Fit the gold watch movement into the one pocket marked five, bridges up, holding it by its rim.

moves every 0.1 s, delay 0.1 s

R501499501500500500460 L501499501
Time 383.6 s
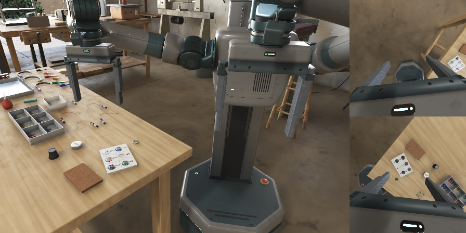C528 R441579421500600500401500516128e415535498 L541565354500600500401500517128e619518381

R503501503500501500460
R506504506500504500460
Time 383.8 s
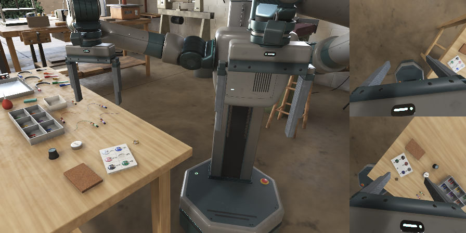C528 R442579421500600500401500516090e415535498 L541565354500600500401500517128e619518381

R511511512500509500460e497515503
R518518518500514500460e496523505
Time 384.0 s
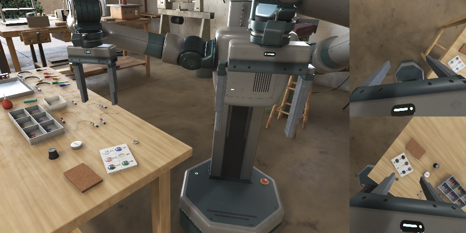C528 R442580422500600500402500519088e415536498 L541565354500600500401500517128e619518381

R522525524500518500460e495529510
R524530527500520500460
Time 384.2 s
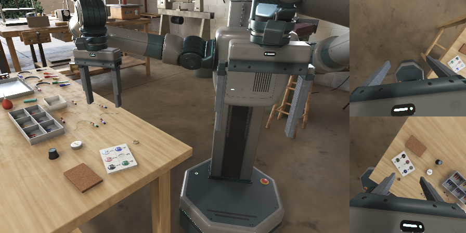C528 R446584425500600500404500528077e414539499 L541565354500600500401500517128e619518381

R525532527500521500478
R524534526500522500500
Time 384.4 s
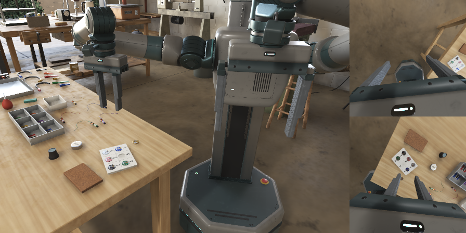C528 R451591431499600500409500542044e413547503 L541565354500600500401500517128e619517381

R523535525500522499500
R522536524500522499500
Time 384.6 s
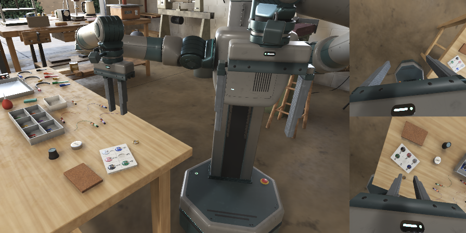C528 R454597435499600500416499554040e413551505 L541565354500600500401500517128e619518381

R520538522500521499500
R519540520500521500500
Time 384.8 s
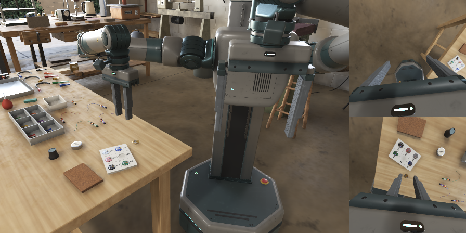C528 R458604439500600500424500565040e413555508 L541565354500600500401500517128e619518381

R516542517500521500500
R514543514500521500500
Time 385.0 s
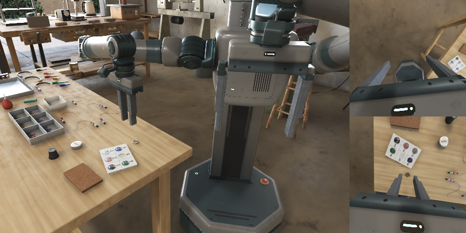C528 R460609441499600500430500572040e413556509 L541565354500600500401500517128e619518381

R510542511500520499500
R507538507500518499500
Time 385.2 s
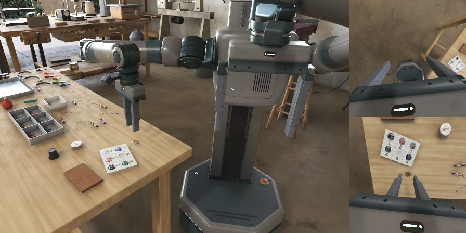C528 R463619444499600500442499582040e413560511 L541565354500600500401500517128e619518381

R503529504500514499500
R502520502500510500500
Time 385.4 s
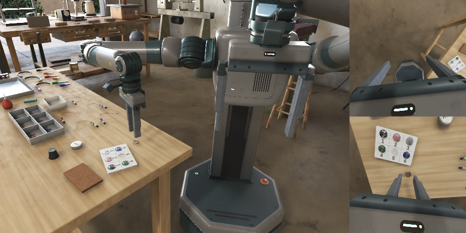C528 R463624444500600500449500586040e413561512 L541565354500600500401500517128e619518381

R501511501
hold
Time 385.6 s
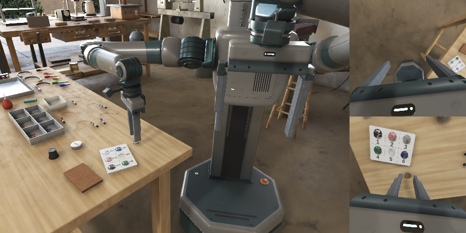C528 R463628444500600501455499589040e413561512 L541565354500600500401500517128e619518381

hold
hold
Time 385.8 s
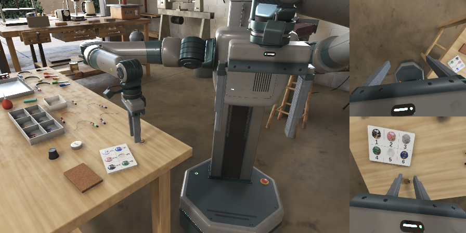C528 R463628444500600501455500589040e413561512 L541565354500600500401500517128e619518381

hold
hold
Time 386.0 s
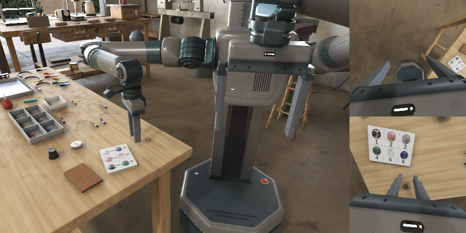C528 R463628444500600500455500589040e413561513 L541565354500600500401500517128e619518381

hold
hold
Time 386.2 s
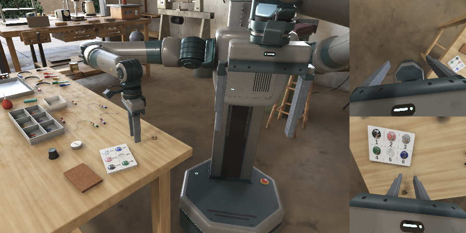C528 R463628444500600500455500589040e413561513 L541565354500600500401500517128e619518381

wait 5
R501498501 L502498501
R501494501e500493499 L502494501e498497500
R501489501e500488499 L501489501e498491500
R501483501e500481499 L501483501e498485500
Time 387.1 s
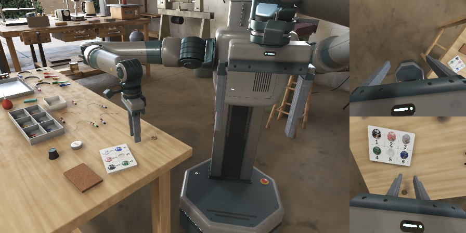C528 R463628444500600500455500589040e413561513 L541564354500600500401500517128e619517381

R501477500e500477499 L501477501e498479500
R501472501e500473499 L501472501e498475500
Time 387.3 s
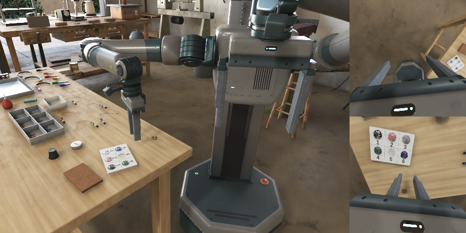C528 R463624444500600500455500589040e413556513 L541561354500600500401500517128e619513381

R501467501e500471499 L501467501e497471501
R501464501e500470499 L501465501e496470502
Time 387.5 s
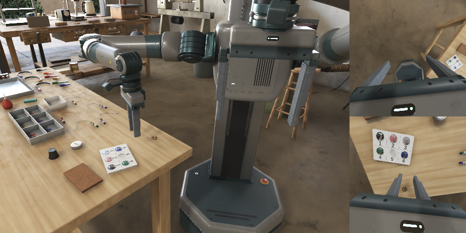C528 R463619444500600500455500589040e413551513 L541556354500600500401500517128e619508381

R501467501e500471499 L501467501e497472501
R501470500e500471499 L502470501e498473501
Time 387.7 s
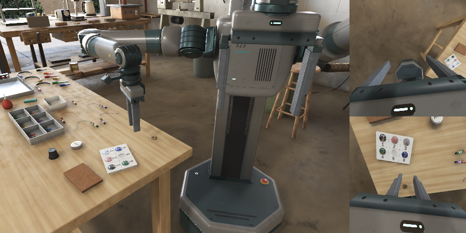C528 R463615445500600500455500589040e413549513 L541551354500600500401500517128e619505381

R501474500e500473499 L502474501e498475500
R501474500e500474499 L502474501e498476500
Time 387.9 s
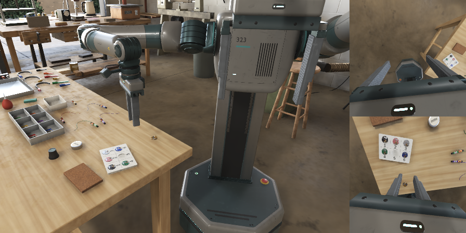C528 R463608444500600500455500589040e413542513 L541545354500600500401500517128e619497381

R501474501e500475499 L501475501e498477500
R501473501e500474499 L501473501e497476500
